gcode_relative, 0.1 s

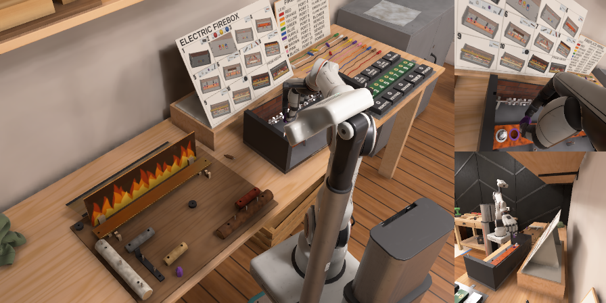R 526 -225 185, 4 13 -99, 93 -37 -1, 4, tips 21 48 176, 23 84 178, 9 64 89, -15 61 79, -31 60 72. Base. Camera -438 666 1199, 61 -40 -68, -54 -84 0

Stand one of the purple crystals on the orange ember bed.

G91 G1 X-0.1 Y-4.0 Z-19.4 A0.0 B0.0 C0.0 S0.0
